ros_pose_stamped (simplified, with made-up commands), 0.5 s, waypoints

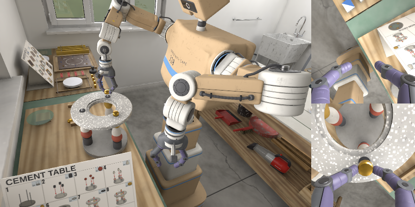R 415 -155 1086, 0 1 -100, 71 -70 0, 23, tips 0 -16 145, 0 24 146. L 332 380 1102, 0 -1 -100, 90 -43 1, 42, tips 0 29 146, 0 -29 146. Base. Camera 572 700 1634, -38 -72 -59, -91 41 8
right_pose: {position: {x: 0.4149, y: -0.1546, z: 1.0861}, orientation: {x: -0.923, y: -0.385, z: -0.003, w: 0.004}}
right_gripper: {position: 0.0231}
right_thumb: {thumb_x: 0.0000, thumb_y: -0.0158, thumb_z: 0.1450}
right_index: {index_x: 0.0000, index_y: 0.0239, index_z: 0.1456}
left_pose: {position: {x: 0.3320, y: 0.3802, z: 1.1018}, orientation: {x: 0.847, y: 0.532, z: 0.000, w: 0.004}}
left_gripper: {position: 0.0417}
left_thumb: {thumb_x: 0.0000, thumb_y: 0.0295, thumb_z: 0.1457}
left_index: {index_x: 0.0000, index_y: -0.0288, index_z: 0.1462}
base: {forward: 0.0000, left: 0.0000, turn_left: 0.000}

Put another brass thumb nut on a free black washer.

right_pose: {position: {x: 0.4139, y: -0.1535, z: 1.0707}, orientation: {x: -0.926, y: -0.379, z: -0.002, w: 0.000}}
right_gripper: {position: 0.0088}
right_thumb: {thumb_x: 0.0000, thumb_y: 0.0022, thumb_z: 0.1363}
right_index: {index_x: 0.0000, index_y: -0.0059, index_z: 0.1331}
left_pose: {position: {x: 0.3319, y: 0.3794, z: 1.1020}, orientation: {x: 0.849, y: 0.529, z: -0.005, w: 0.006}}
left_gripper: {position: 0.0423}
left_thumb: {thumb_x: 0.0000, thumb_y: 0.0297, thumb_z: 0.1456}
left_index: {index_x: 0.0000, index_y: -0.0289, index_z: 0.1461}
base: {forward: 0.0002, left: 0.0002, turn_left: -0.001}
